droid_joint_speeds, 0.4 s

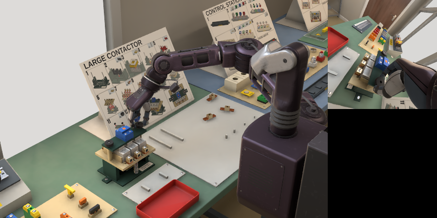R joints 105 30 -104 85 121 -52 -30, 538 -11 134, 0 -1 -100, 25 97 -1, 12, tips 14 22 104, 13 57 105, 5 37 54, -8 33 49, -18 33 44. Torso joints 605. Base. Camera -395 896 979, 58 -63 -52, -74 -67 -1

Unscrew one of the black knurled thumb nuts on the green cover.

[0.76, -0.30, -0.97, 0.59, -1.16, 0.63, 2.89, 0.82, 0.000, -0.004, 0.000, 0.000, 0.000, 0.001, 0.000, 0.000, 0.000, 0.000, 0.000, 0.000, 0.000, 0.000, 0.000, 0.003, 0.000, 0.000, 0.000]
